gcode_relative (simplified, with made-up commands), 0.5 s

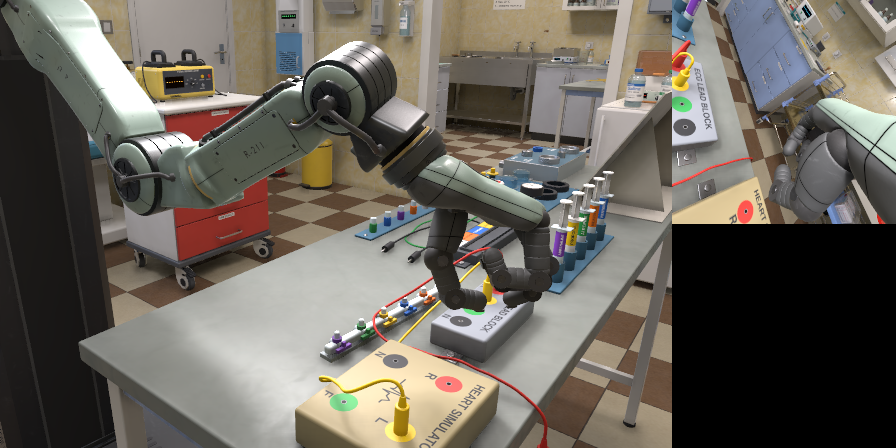R 831 142 113, 24 -9 -97, 70 71 11, 6, tips 22 39 129, 24 74 130, 8 52 89, -13 48 80. Base. Camera 1053 -318 375, -66 68 -33, 72 70 1

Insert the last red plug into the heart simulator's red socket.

G91 G1 X12.5 Y21.2 Z-4.5 A-10.6 B-3.9 C32.0 S5.6
